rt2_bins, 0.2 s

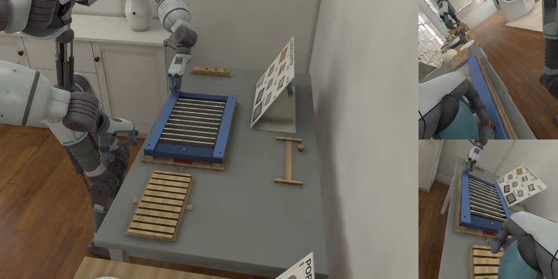R 336 -452 991, 0 0 -100, 47 88 0, 29, tips 24 24 134, 24 93 136, 9 55 93. L 354 193 865, 0 -7 -100, 1 100 -7, 1, tips 25 -42 132, 27 -71 135, 9 -56 78. Base. Camera 757 -1329 1736, -13 80 -59, 99 16 0

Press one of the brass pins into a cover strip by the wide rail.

0 128 128 128 128 128 128 192 128 128 128 128 128 128 128 128 128 128 128 128 128 128 128 255 128 126 127 128 130 127 128 128 128 128 128 128
